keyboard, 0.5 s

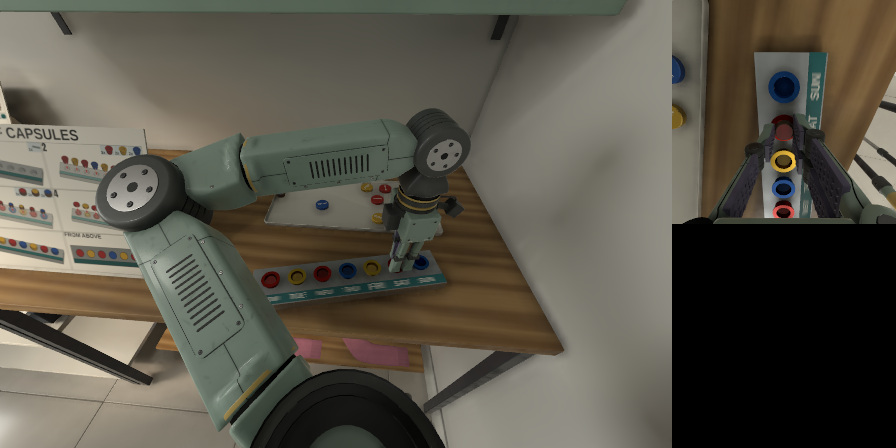R 127 391 301, 0 100 0, 14 0 -99, 22. Base. Head 6 45. Camera 1247, 0 70 71, 100 0 0

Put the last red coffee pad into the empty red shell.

> f3 z12
